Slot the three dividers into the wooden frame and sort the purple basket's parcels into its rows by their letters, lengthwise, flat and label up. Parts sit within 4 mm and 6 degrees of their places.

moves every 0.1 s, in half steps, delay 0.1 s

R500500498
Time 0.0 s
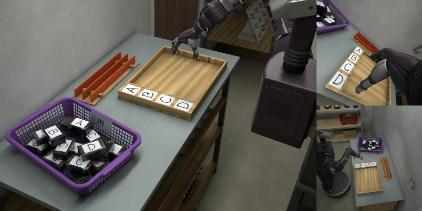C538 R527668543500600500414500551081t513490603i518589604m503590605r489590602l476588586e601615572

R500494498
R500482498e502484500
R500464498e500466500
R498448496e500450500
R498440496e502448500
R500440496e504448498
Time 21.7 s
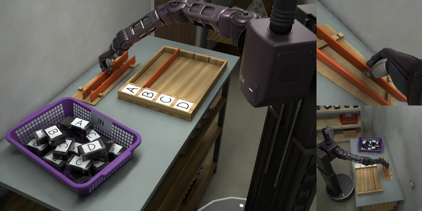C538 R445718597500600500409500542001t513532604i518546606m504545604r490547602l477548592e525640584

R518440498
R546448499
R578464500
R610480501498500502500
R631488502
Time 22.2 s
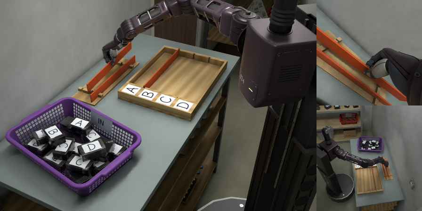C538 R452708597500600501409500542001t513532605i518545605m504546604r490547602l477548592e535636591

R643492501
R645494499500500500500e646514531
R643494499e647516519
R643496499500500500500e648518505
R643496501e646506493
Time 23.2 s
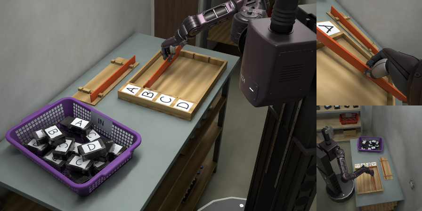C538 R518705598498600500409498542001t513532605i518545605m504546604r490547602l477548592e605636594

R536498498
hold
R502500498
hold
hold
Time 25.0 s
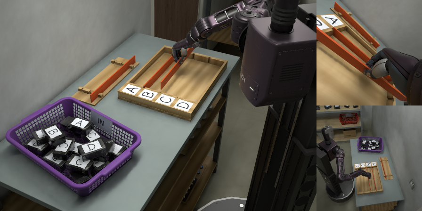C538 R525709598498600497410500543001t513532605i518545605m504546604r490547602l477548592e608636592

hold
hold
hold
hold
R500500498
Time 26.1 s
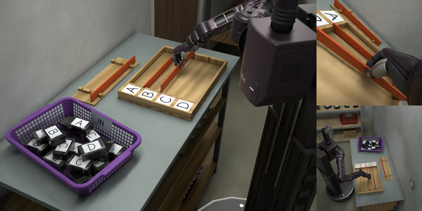C538 R525713599498600495410501543001t513532605i518545605m504546604r490547602l477548592e607638593

R498528496
R498524496
R500518498
R500512498
R498508498
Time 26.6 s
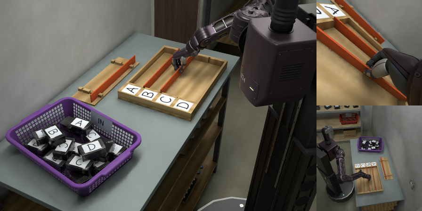C538 R525720599498600495410501543001t513532605i518545605m504546604r490547602l477548592e606643593

hold
hold
hold
R500500498t499501500i499500500m500500501
R500494498i499500500
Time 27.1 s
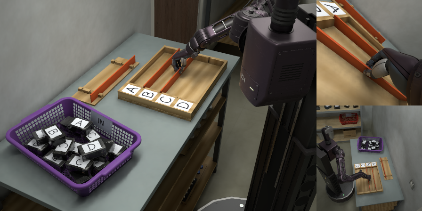C538 R525721599498600495410501543001t513532605i518545606m504546604r490547602l477548592e606644593

R498472498t500499500i500501500m500501500r500501500l500501500
R492448499t500497500i501503500m500503499r500504500l500504500
R471442505t500495500i501505500m500505499r500506500l500506500
R444454512t500495499i500507499m500506500r500507500l500506500e454478521
R407478524i499505500m500504501l500505500e416496531
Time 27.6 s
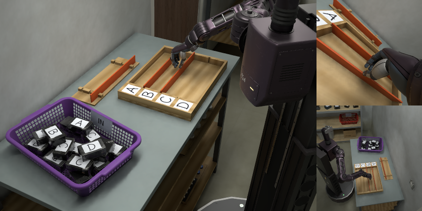C538 R522712599498600495410501543010t512527605i519550606m504550604r490551602l477553592e605638594

R380494534t500498500r500502500e386506534
R363502540502500498500l500501500e366506530
R355504537m500501500
R356504529504500500500
R355504519504500500500
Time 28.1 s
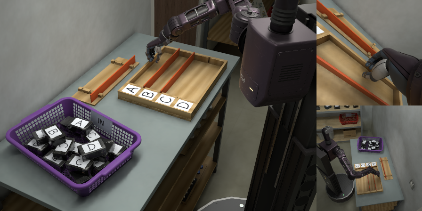C538 R493711608500600495410502543017t512525605i518554606m504553605r490554602l477556592e579638600

R354504497504500500500
R358506473506500501500
R375508443506500501500
R396510421506500501500
R428508420
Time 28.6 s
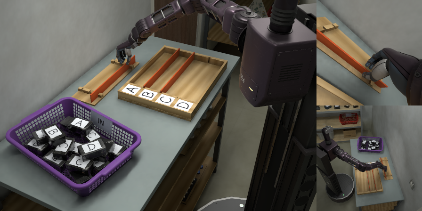C538 R461713603500600498410501543017t512525605i518554606m504554605r490554602l477556592e545636595

R457504435
R482500464502500500500
hold
R500500496
hold
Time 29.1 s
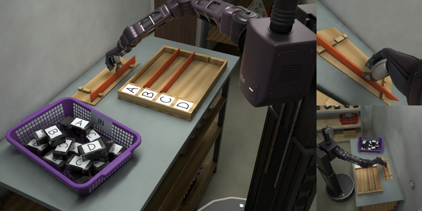C538 R453714593500600500410500543017t512525605i518554606m504554605r490554602l477556592e533636590

hold
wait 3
R504496498
hold
R504496498
hold
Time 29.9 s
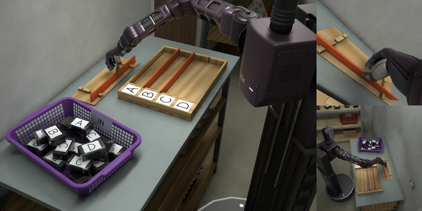C538 R453714593500600500410500543017t512525605i518554606m504554605r490554602l477556592e533636590

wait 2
R498518496
R497536492
R499548492
R500542496
R502526498
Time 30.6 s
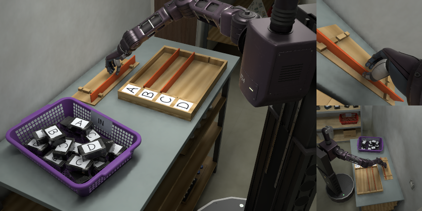C538 R453719592500600500410500543017t512525605i518554606m504554605r490554602l477556592e531638588

hold
hold
hold
Rt501507500i500494500m500494501r500494500l500494500
Rt501508500i500492500m500492501r500492500l500492500
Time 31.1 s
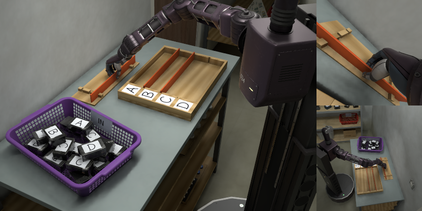C538 R453723592500600500410500543016t512525605i518554606m504554605r490554602l477556592e530640587

Rm500493500
hold
Rt500503499
Rt500504499i500497499m499498499
Rt499506498i500496498m499497498
Rt499507498m499496498
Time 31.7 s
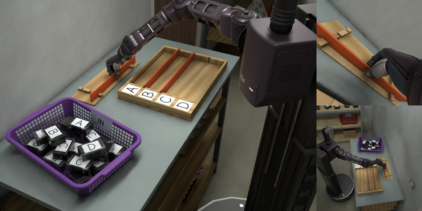C538 R453723592500600500410500543003t513531605i518546606m503547606r489547602l476548592e530640587

Rt499508497i500496497
Rt500509497i500495498m501496498
Rt500510497m502495498
Rt500510497i499494499
hold
R500494498
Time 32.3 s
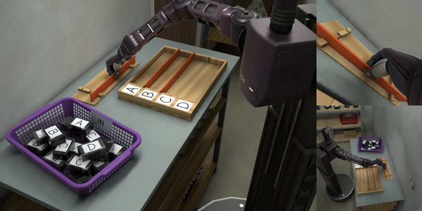C538 R453723592500600500410500543001t512532605i518546605m504546605r489547602l476548592e530640587

R500486498
R502474496
R502464496
R506454497
R512448499
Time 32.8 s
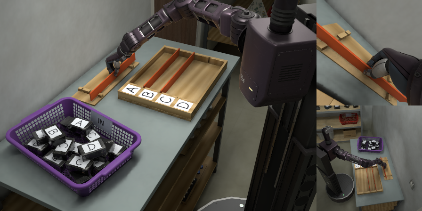C538 R453719592500600500410500543001t512532605i517546606m504546605r489547602l476548592e531638588

R532452497
R563466497
R597480496
R623484497
R639486494e633504536
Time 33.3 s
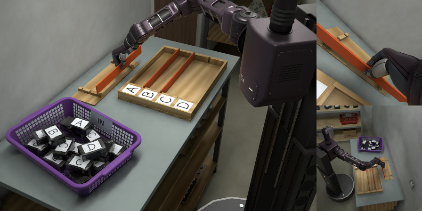C538 R463710592500600500410500543001t512532605i517546606m504546605r489546602l476548592e544636595

R643486495e642510527
R642488493
R641488495
R641488495
R639486494
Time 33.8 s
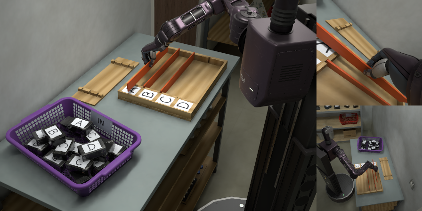C538 R495707591499600500410499543001t512532605i517546606m504546605r489546602l476548592e576637601

R641486495e642476465
R639486494e642470450
R633488494e629462441
R621488495e596432444
R595496494e561430456
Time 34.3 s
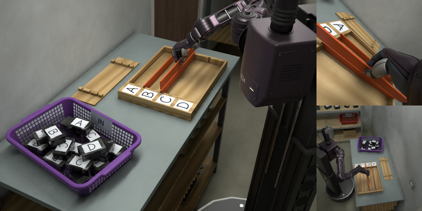C538 R528704590499600500410499543001t512532605i517546606m504546605r489546602l476548592e610631591

R565506495500498498500e531446473
R534514498e513478487
Re500490498
hold
hold
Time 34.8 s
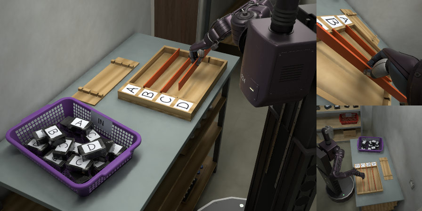C538 R542705590500600500409500542001t512532605i517546606m504546605r489546602l476548592e619621585

hold
hold
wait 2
R496500496
hold
hold
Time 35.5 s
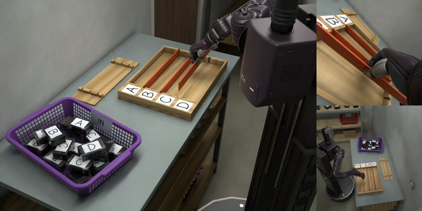C538 R542705590500600500409500542001t512532605i517546606m504546605r489546602l476548592e618621585

hold
R498510498502500502500e500508502
R498520498500500504500e496518504
R498528496500500504500e498528504
R498528496500500504500e498526504
R499528494500500504500e498526504
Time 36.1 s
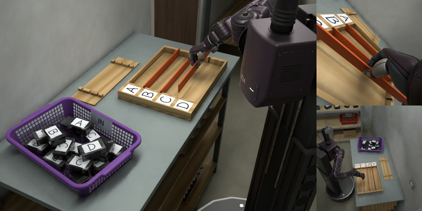C538 R542708589498600500410498543001t512532605i517546606m504546605r489546602l476548592e618624586

R498524496e498520504
R498518496e498514504
R498514498e491510505
R498516498e491506507
R498522498e491514507
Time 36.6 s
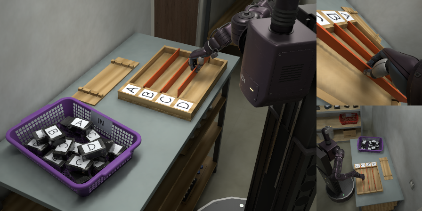C538 R542714589496600500410497543001t512532605i517546606m504546605r489546602l476548592e617629587

R498528496e491520507
R498528496e493520507
R500524498e493516507
R500518498
R500512498
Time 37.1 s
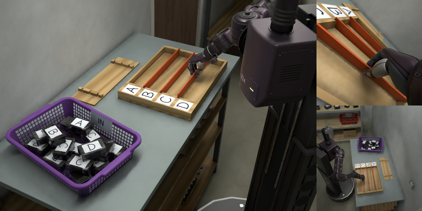C538 R542719589496600500410497543001t512532605i517546606m504546605r489546602l476548592e616633588

R498508498
hold
hold
hold
Rt499501500i500500499m499500500
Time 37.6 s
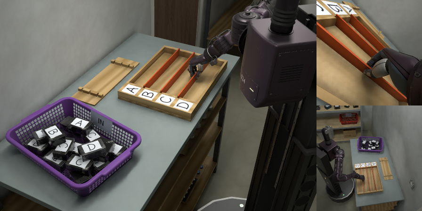C538 R542721589496600500410497543001t512532605i517546606m504546605r489546602l476548592e615634588

Ri500500499m499500500
Rt500499500i500501500m500501500r500501500l500501500
Rt500498500i500503501m500503500r500504500l500504500
Rt500495499i500505500m501505499r500506500l500506500
Rt500493500i500507500m501507500r500507500l500506500
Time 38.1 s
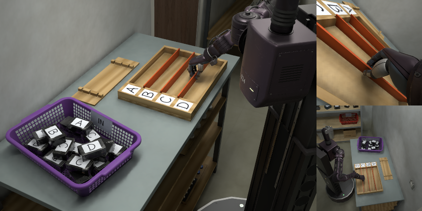C538 R542721589496600500410497543006t512530605i517548606m503548605r489549602l476550592e615634588

Rt500495500m500505500l500505500
Ri500503500
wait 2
R498496498
R498482498
R498462498e498458502
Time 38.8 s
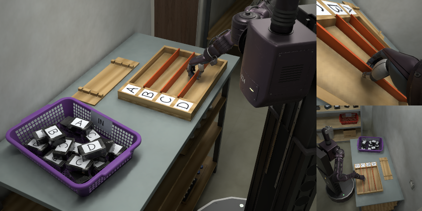C538 R542721589496600500410497543017t512524605i517554605m503554605r489555602l476556592e615634588

R500444498e490434503
R498434496e492426499
R498442496e494436495
R498456498e497454494
R498476498
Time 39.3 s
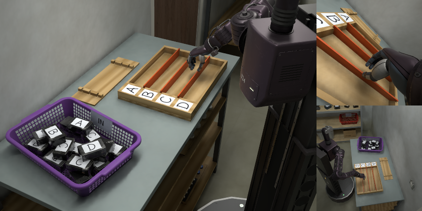C538 R542709589496600500410497543017t512524605i517554605m503554605r489555602l476556592e614621588

R498488498
hold
hold
hold
Rt500498500i500503500m500501500
Rt500486501i501518500m500510501r500504500l500501500
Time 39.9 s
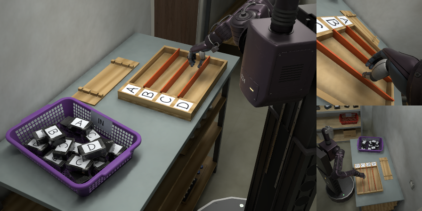C538 R542706589496600500410497543017t512524605i517554605m503554605r489555602l476556592e614618587

Rt498465498i500535496m500528499r500516501l499510500
Rt500454489i500546487m500546491r500535497l497527495
Rt501460485i500538484m500541488r500547488l496538487
Rt501475485m500529486l499534482
Rt501489491i500509494r500519490l500522483
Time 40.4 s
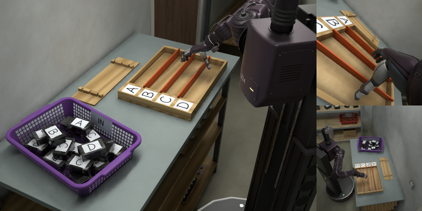C538 R542706589496600500410497543081t512476595i518605593m503601597r489596597l473589585e614618587

Rm500506495r500510493l502510489
hold
R487500493t500506506i500488509m500489509r500489508l503490509
R465500484t500511509r500488509
R431498471498500502500t500511508i500488509m500489509r500487509l501495505
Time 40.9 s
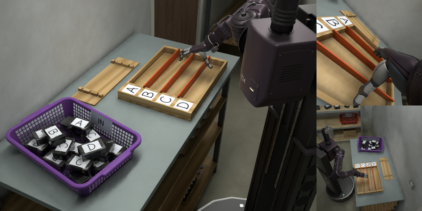C538 R541706588496600500410497543081t513472593i518604595m503605595r489604593l476597579e614618587

R398498457t500508505i500495504r500495503l499499501
R377500445498500502500i500495503m500495503r500497502
R366500438498500502500t500504502i500497501m500499500
R362498435498500502500t500503501i500493503m500495501
R360498431496498502500t500495497i500499500m500499500
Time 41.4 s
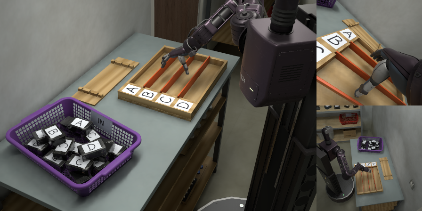C538 R513706577495600497410497543081t513484600i518593602m503595602r489596599l476593582e585629600

R363498429t500501500
R363498427t500515504i500494502m500497501
R367498428498500502500t500529506i499487504m500493502
R369498424496500502500t500498499i500503499m500501500
R369498422
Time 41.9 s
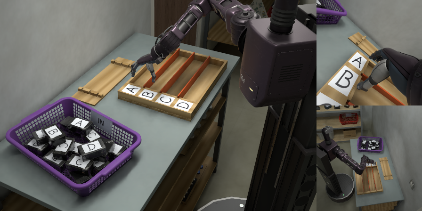C538 R484706562495600495409498542074t513500604i517584605m503590603r489595599l476593582e556635599

R372498418498500504500
R376498413498498504500t500494498i500503499e379506431
R381498407496498504500
R390496400
R401498391496500502500
